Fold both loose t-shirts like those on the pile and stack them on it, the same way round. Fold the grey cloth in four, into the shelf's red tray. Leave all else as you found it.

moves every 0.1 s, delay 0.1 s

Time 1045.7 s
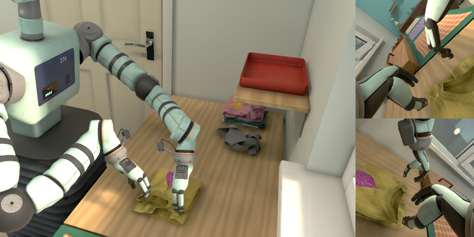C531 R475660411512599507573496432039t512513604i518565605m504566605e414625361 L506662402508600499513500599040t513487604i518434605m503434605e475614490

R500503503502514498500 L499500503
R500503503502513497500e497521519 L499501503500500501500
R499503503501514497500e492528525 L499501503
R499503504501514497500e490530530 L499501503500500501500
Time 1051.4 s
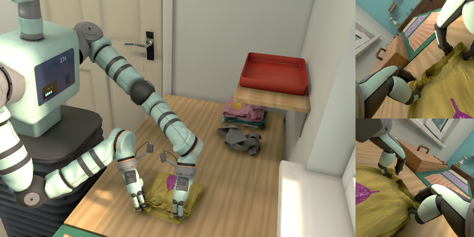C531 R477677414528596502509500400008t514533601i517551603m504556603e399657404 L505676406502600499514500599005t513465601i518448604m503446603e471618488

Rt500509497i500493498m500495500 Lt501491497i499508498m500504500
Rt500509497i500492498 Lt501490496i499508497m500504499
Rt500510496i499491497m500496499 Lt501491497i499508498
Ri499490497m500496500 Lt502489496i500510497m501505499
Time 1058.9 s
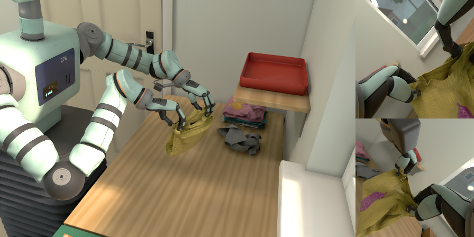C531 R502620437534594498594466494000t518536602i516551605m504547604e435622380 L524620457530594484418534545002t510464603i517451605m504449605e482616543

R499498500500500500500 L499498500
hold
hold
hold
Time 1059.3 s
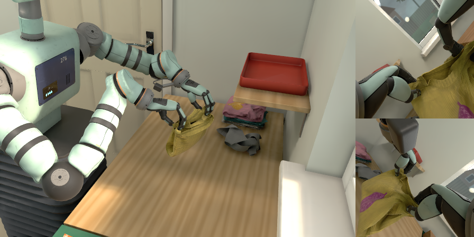C531 R502620437534594498594466495000t517536602i516551605m504547604e435622379 L524620458530594484417534543002t510464603i517451605m504449605e482616543

R498499499 L498499499
R497499499
hold
hold
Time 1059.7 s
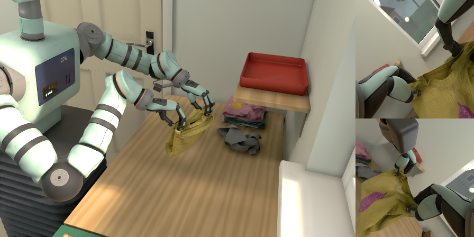C531 R501620436534594498594466495000t517536602i516551605m504547604e435622379 L524620457530594484417534543002t510464603i517451605m504449605e482617543

L499498500
hold
hold
hold
hold
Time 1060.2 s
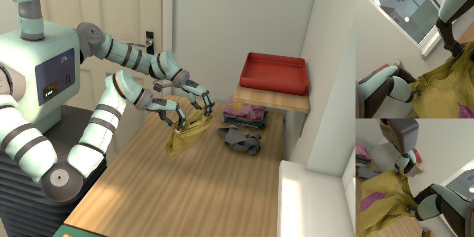C531 R501620436534594498594466495000t517536602i516551605m504547604e435622379 L524620457530594484417534543002t510464603i517451605m504449605e482616542

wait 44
B500500504
B500500515
B501500529
B501500543
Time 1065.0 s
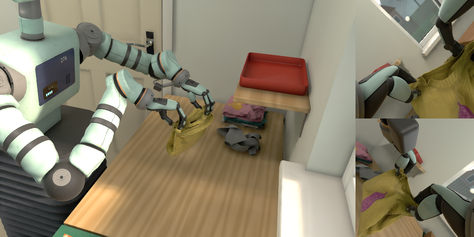C531 R502620439534594499594466497000t517536602i516551605m504547604e437622380 L524620460531594485416534542002t510464603i517451605m504449605e481616544

B501500554
B501499562
B501499568
B502500571
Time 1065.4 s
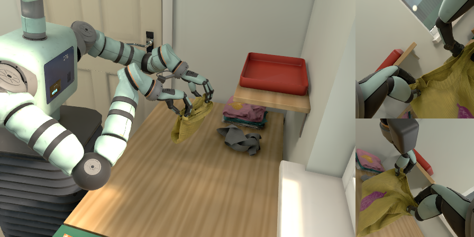C531 R507620458534594505593466512000t517536602i516550605m504547604e452622390 L525620483533594490410534528002t510464603i517451605m504449605e469616559

B502500569
B501500565
B501500558
B501500548
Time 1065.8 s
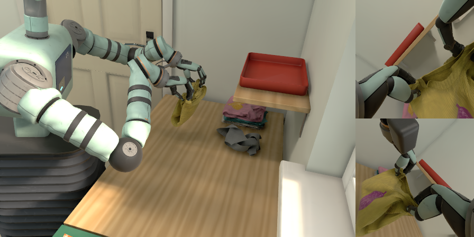C531 R509620485532594512588466532000t518536602i516550605m504547604e469622407 L521620513534594497406534508002t510464603i517451604m504449605e450617576

B501500535
B500500520
hold
hold
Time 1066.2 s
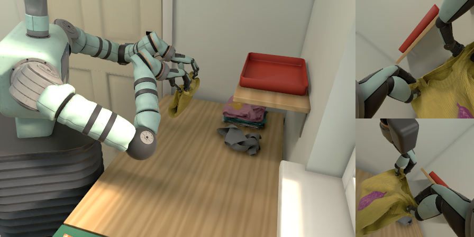C531 R507620500531594515584466542000t518536602i516550605m504547604e477622417 L516620529534594501406534497001t510464603i517451604m504449605e439617583

hold
hold
hold
hold
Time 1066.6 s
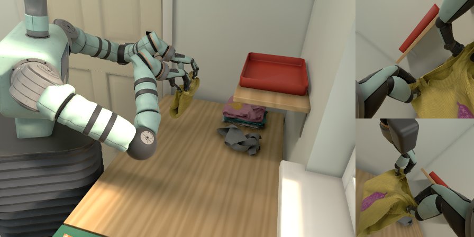C531 R507620499531594515584466542000t518536602i516550605m504547604e477622417 L516620528534594501406534497001t510464603i517451604m504449605e439616583

hold
hold
hold
hold
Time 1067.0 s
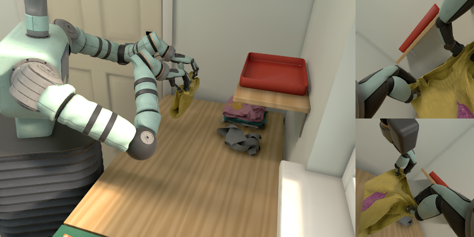C531 R507620499531594515584466542000t518536602i516550605m504547604e477622417 L516620528534594501406534497001t510464603i517451604m504449605e439616583

hold
hold
hold
hold
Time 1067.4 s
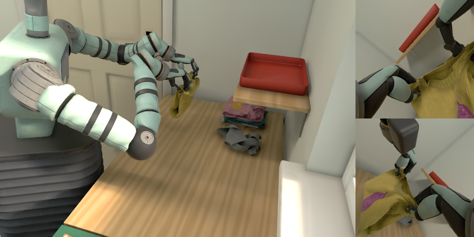C531 R507620499531594515584466542000t518536602i516550605m504547604e477622417 L516620528534594501406534497001t510464603i517451604m504449605e439616583

hold
hold
hold
hold
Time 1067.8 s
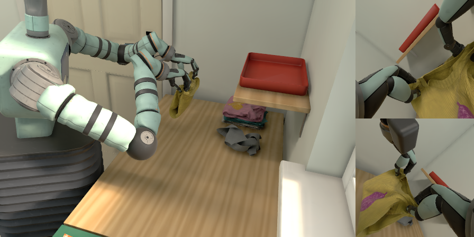C531 R507620499531594515584466542000t518536602i516550605m504547604e477622417 L516620528534594501406534497001t510464603i517451604m504449605e439616583

hold
hold
hold
hold
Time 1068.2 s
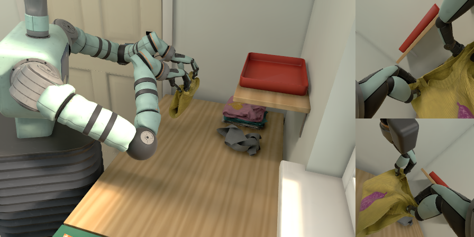C531 R507620499531594515584466542000t518536602i516550605m504547604e477622417 L516620528534594501406534497001t510464603i517451604m504449605e439616583

hold
hold
hold
hold
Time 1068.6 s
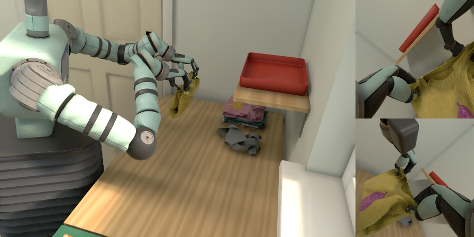C531 R507620499531594515584466542000t518536602i516550605m504547604e477622417 L516620528534594501406534497001t510464603i517451604m504449605e439616583

hold
hold
hold
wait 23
R508498508 L508498508
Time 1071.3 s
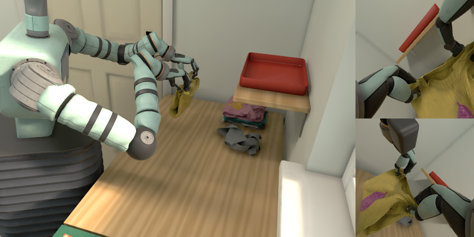C531 R507620499531594515584466542000t518536602i516550605m504547604e477622417 L516620528534594501406534497001t510464603i517451604m504449605e439616583

R517498517500499499500 L517498517500500499500
R520498520 L520499521500499498500
R520499520501499499500 L520499521
R519498520 L519498520
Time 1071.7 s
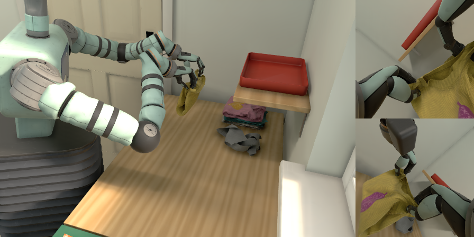C531 R514620507531594516584465542000t518536602i516550605m504547604e478619421 L524620536535594501406535497001t510464603i517451604m504449605e438615584

R519497519501500498500 L519498520500500498500
R520498519501500498500 L519498520500499498500
R520498520501499498500 L519498520500499498500
R519498520 L519498520
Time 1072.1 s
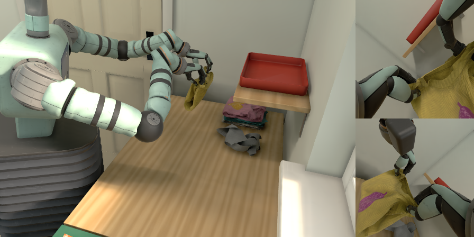C531 R524620516533593517583463542000t518536602i516550605m504547604e480615428 L533620545537593501407537496001t510464603i517451604m504449605e438613586

R519499520e504485517 L519498520
R519499520501500498500 L519499520500499498500
R519498520 L519499520
R519498520 L518498520501499498500
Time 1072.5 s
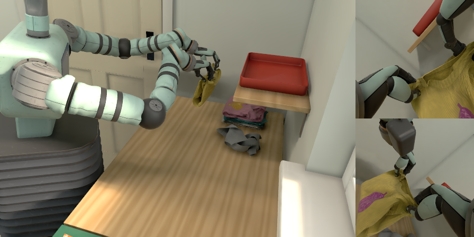C531 R533620526534592517582462542000t518536602i516550605m504547604e482609436 L542620555538592501408538495001t510464603i517451604m504449605e440610586

R519498520501500498500 L518498520
R519498520 L519499520500499498500
R517498518501499498500 L517498518
R510498510 L509498510
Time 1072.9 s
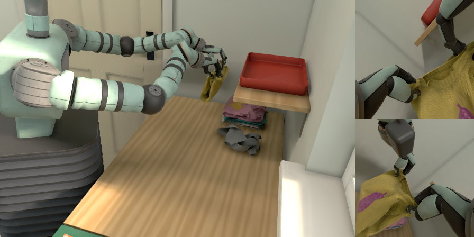C531 R541620535535592518582460542000t518536602i516550605m504547604e481603447 L551620565540592502409540495001t510464603i517451604m504449605e442607585

R503497502501500499500 L502498502
hold
hold
hold
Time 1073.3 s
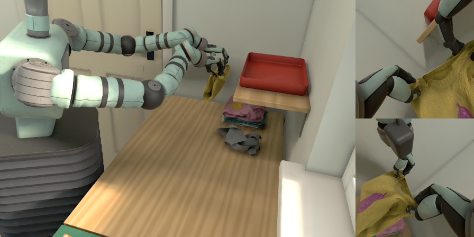C531 R543620537536591519581459542000t518536602i516550605m504547604e480601450 L553620566541591502409541495001t510464603i517451604m504449605e444606584

hold
L499498499
L499497499
R498497498e503501501 Le503500501
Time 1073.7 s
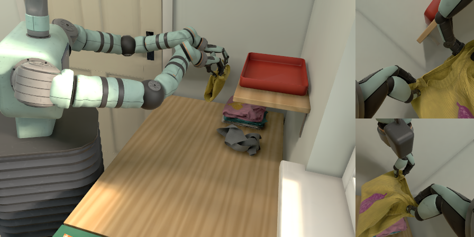C531 R543620537536591519581459542000t518536602i516550605m504547604e480601450 L553620567541591502409541494001t510464603i517451604m504449605e444606584

Re505504500 L498497499e504503503
Re505507501 L499497498e505507502
R499496499e506508501 Le506508502
Re507510501 L499496499e506510503
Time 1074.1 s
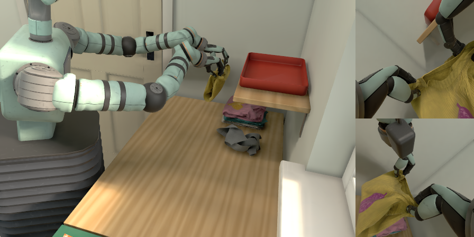C531 R543620537536591519581459542000t518536602i516550605m504547604e482603450 L553620566541591502409541495001t510464603i517451604m504449605e444608585

Re508512502 L498496499e507512504
Re509513502 Le508512505
R499496498e510515503 Le509513505
Re510515503 Le510514504
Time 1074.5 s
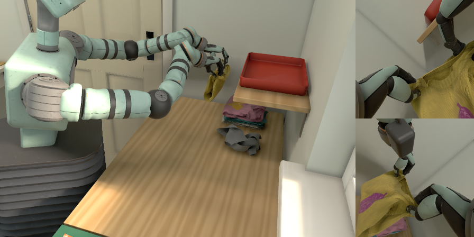C531 R543620537536591519581459542000t518536602i516550605m504547604e485608450 L552620567541591502409541494001t510464603i517451604m504449605e447613588

Re510515504 Le510514504
Re510515504 Le510514504
R498497499e510515505 Le511514503
Re510515506 Le511514503
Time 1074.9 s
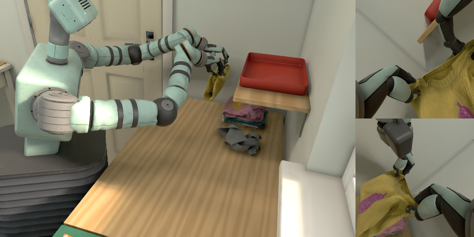C531 R543620537536591519581459542000t518536602i516550605m504547604e490616451 L552620567541591502409541494001t510464603i517451604m504449605e450619590

Re510515506 Le511514503
Re510515506 Le512514502
R498498499e510515507 Le512514502
Re509513506 L499498499e511513501
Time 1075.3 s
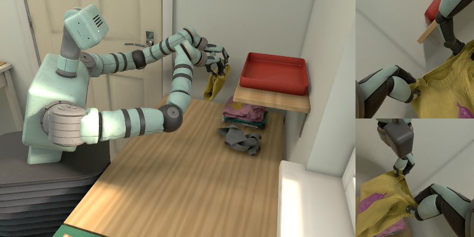C531 R543620537536591519581459542000t518536602i516550605m504547604e494623453 L552620566541591502409541494001t510464603i517451604m504449605e455625592

Re507511505 Le510512500
R499498498e506509505 Le509509500
Re505508504 L498499498e507508500
Le506507499
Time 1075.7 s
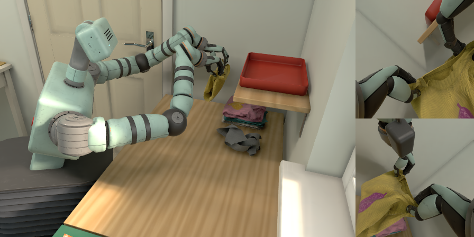C531 R543620537536591519581459542000t518536602i516550605m504547604e498628456 L552620567541591502409541494001t510464603i517451604m504449605e459630594

R499500499 L499500499
L499500499
R498499498
hold
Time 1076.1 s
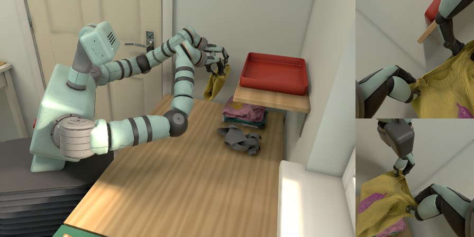C531 R543620537537591519581459542000t518536602i516550605m504547604e499629457 L552620566541591502409541495001t510464603i517451604m504449605e460631594

L500500499
R500500499
hold
hold
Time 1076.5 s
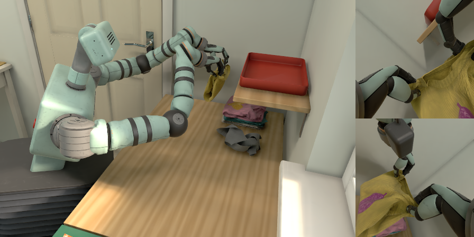C531 R543620537536591519581459542000t518536602i516550605m504547604e499630457 L553620567541591502409541494001t510464603i517451604m504449605e460631594

hold
hold
hold
hold
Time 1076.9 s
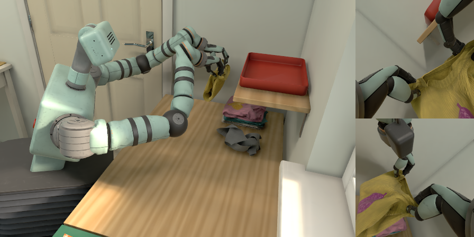C531 R543620537536591519581459542000t518536602i516550605m504547604e499630457 L553620567541591502409541494001t510464603i517451604m504449605e460631594

hold
hold
hold
hold
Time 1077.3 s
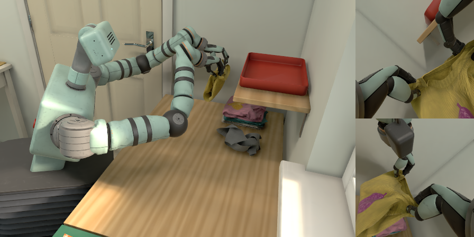C531 R543620537536591519581459542000t518536602i516550605m504547604e499630457 L553620567541591502409541494001t510464603i517451604m504449605e460631594

hold
hold
hold
hold
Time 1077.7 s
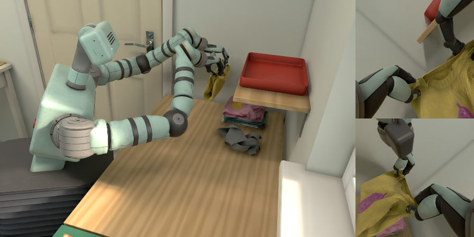C531 R543620537536591519581459542000t518536602i516550605m504547604e499630457 L553620567541591502409541494001t510464603i517451604m504449605e460631594

hold
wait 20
R507500500 L507499500
R515501502 L515500502
R517501503 L518501503501500499500
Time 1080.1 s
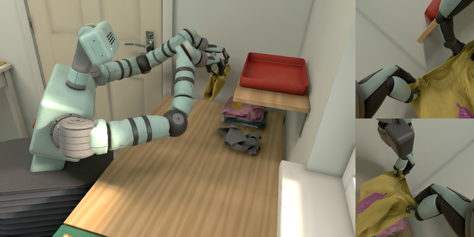C531 R545621537536591519581459542000t518536602i516550605m504547604e499629457 L554620567541591502409541494001t510464603i517451604m504449605e460631593

R517501503501500499500 L517501503
R517500503 L516501503
R516501502 L516501503500500498500
R516505500501500498500 L516504501
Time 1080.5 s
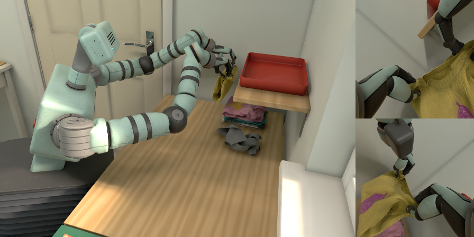C531 R553622540537591519581459542000t518536602i516550605m504547604e498626458 L562622569541591503409541495001t510464603i517451604m504449605e464631589

R515508499 L516508499
R516509498501500498500 L516509497501500498500
R515510497502500497500 L516509498
R513512496 L514512497500500498500
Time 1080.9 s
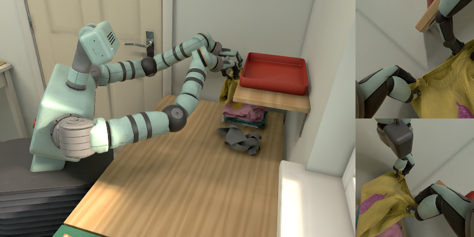C531 R561626540539590520580457541000t518536602i516550605m504547604e498626459 L570626569543590503410543495001t510464603i517451604m504449605e468631584

R511515495501500498500 L511514495500500497500
R510516494501500498500 L510516495500499497500
R511515494502500498500 L511516494500499497500
R510514494502500498500 L510513495
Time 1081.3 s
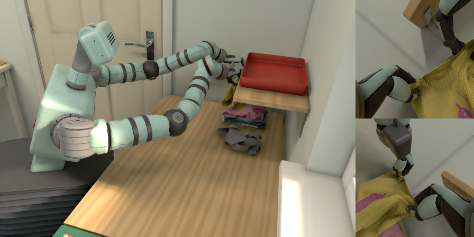C531 R567633539542588521579453541000t518536602i516550605m504547604e498630457 L577633568546589503411546495001t510464603i517451604m504449605e470634581

R509511494501500498500 L509511495500500498500
R509510494 L508510495500500497500
R508510495501500498500 L508510496501500497500
R508510495 L509510496501500497500
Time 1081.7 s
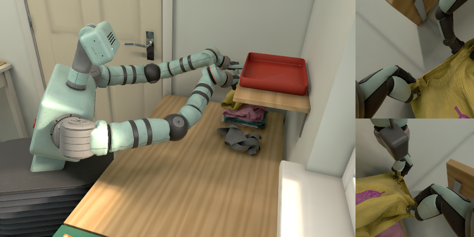C531 R573639537544587523577451540000t518537602i516550605m504547604e499633456 L582639566549587503413549494001t510464603i517451604m504449605e471637577

R508509495 L508509496
R504505496500500499500 L504505496500500499500
R500500498 L500500498500500499500
hold
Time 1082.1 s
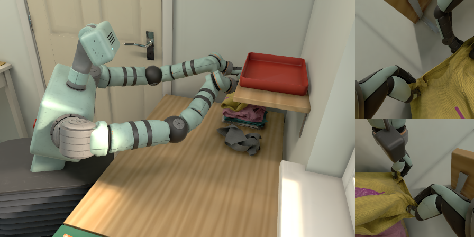C531 R576643536545586523576449539000t518537602i516551605m504547604e499635455 L586643565551586503414551495001t510464603i517451604m504449605e473638574

hold
hold
hold
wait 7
R498497498 L497496499
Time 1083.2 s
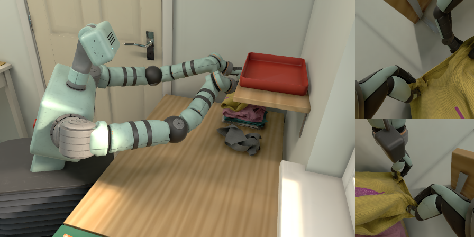C531 R577643536546586523576449539000t518537602i516551605m504547604e499634455 L586643565551586503414551495001t510464603i517451604m504449605e473638574

R497496498e505503499 L497495499e504504501
Re508509499 Le507510503
R499498499e510514500 Le509514503
R500496499e509513501 L500496499e509513503
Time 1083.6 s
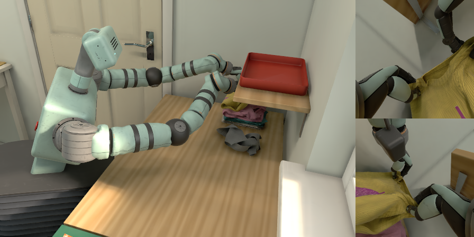C531 R576643536545586523576449539000t518537602i516551605m504547604e501637454 L585643565551586503414551495001t510464603i517451604m504449605e474640576

R498497499e509513501 L498497499e508513503
R498497498e506510502 L497497498e507510501
R498498498e503506502 L498498499e505506499
R498497499 L498497499
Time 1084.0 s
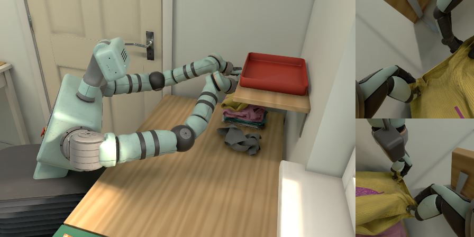C531 R577644536546586523576449539000t518537602i516551605m504547604e505643454 L586643565551586503414551495001t510464603i517451604m504449605e477646578

hold
hold
R498501498
hold
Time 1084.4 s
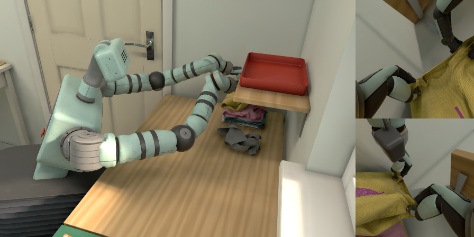C531 R576643536546586523576449539000t518537602i516551605m504547604e505643455 L586643565551586503414552495001t510464603i517451604m504449605e477647579

hold
R502502497 L502503497
R506506495 L506507496
R508509494 L508508495
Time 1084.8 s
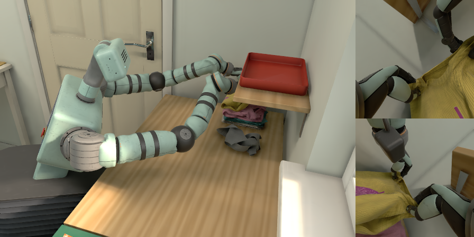C531 R577644536546586523576449539000t518537602i516551605m504547604e505643454 L587645565551586503414551495001t510464603i517451604m504449605e477647578

R508509495501499500500 L508508495
R507508495 L507508496
R507508495 L506507496
R506508495 L506507495500500500500
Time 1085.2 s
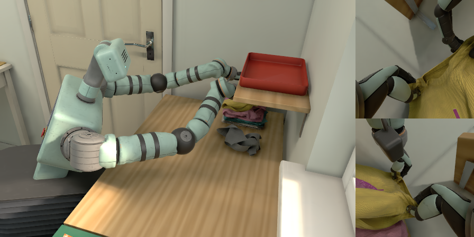C531 R582649534545586524576449540000t518537602i516551605m504547604e505645453 L591649563551586503414551495001t510464603i517451604m504449605e479647574

R506508495 L507508496
R506507495500500501500 L507509496500500501500
R506508495 L506508497
R506507496 L506507496
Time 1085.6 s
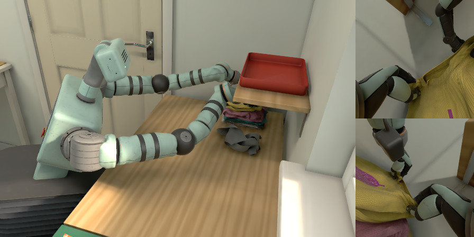C531 R585653532545586524576449540000t518537602i516551605m504547604e505645453 L595653562550586503414550495001t510464603i517451604m504449605e481646570

R505507496 L505507497
R502504496 L501503497500500500500
R499500497499500501500 L498500498
hold
